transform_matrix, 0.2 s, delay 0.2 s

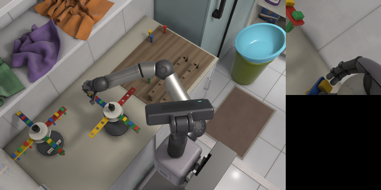R 602 -24 975, 3 -1 -100, 100 9 3, 24, tips 13 22 105, 20 59 105, 5 57 106, -8 35 49. Base. Camera -102 329 2282, 32 -35 -88, -78 -63 -4
matrix: -0.094 0.995 0.029 0.602 0.995 0.095 -0.012 -0.024 -0.015 0.027 -1.000 0.975; gripper: 0.024; thumb: 0.013 0.022 0.105; index: 0.020 0.059 0.105; middle: 0.005 0.057 0.106; ring: -0.008 0.035 0.049
base: 0.000 0.000 0.000

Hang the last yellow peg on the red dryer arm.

matrix: -0.094 0.995 0.030 0.602 0.995 0.094 -0.012 -0.024 -0.015 0.029 -0.999 0.994; gripper: 0.026; thumb: 0.013 0.020 0.105; middle: 0.005 0.058 0.106; ring: -0.008 0.034 0.055
